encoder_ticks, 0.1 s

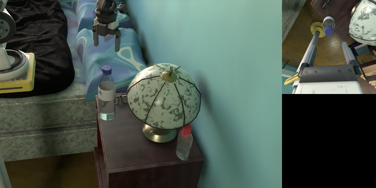R joints -21 14 130 0 36 146, 417 118 318, 0 0 -100, 82 -57 0, 68. Camera 300 -829 855, 20 76 -61, 98 -21 6
1809,2211,3528,2047,2454,3711,68

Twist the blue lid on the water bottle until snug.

done
